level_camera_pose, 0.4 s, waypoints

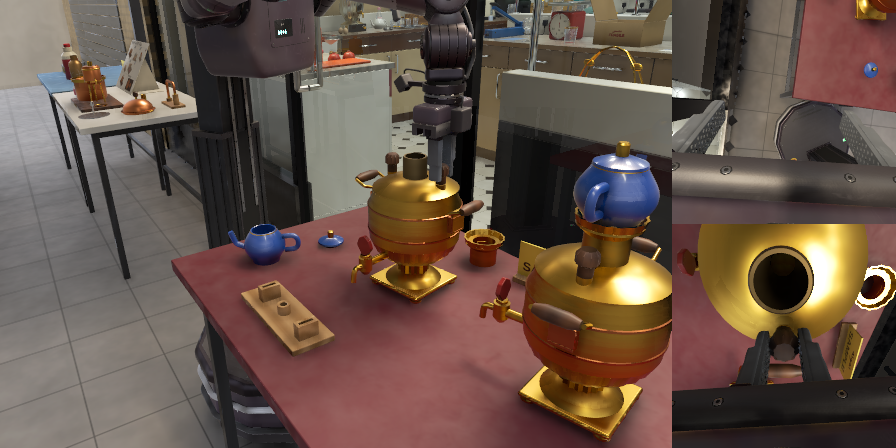R 169 297 887, 0 100 0, 68 0 73, 25. L 199 77 1487, 14 90 -41, -82 -13 -56, 110. Base. Camera 540, -2 40 92, 100 4 0
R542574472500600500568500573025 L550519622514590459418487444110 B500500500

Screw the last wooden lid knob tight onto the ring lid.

R542575472500600499580500560040
